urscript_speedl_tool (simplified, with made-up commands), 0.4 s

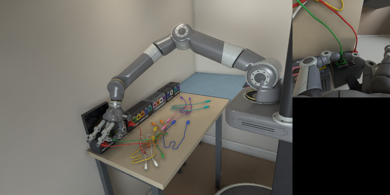R -249 603 903, -22 93 -30, -54 -37 -75, 4, tips 0 -16 156, 30 125 156, 0 12 159, -30 126 155. Base. Camera 653, -5 40 92, 99 13 0

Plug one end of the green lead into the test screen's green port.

speedl(in_tool([-0.011, 0.001, 0.001, 0.00, 0.00, 0.00]), a=5)
rq_move(255)
set_thumb([0.000, 0.000, 0.000])
set_index([0.000, 0.000, 0.000])
set_middle([0.000, 0.000, 0.000])
set_ring([0.000, 0.000, 0.000])
set_base([0.000, 0.000, 0.000])
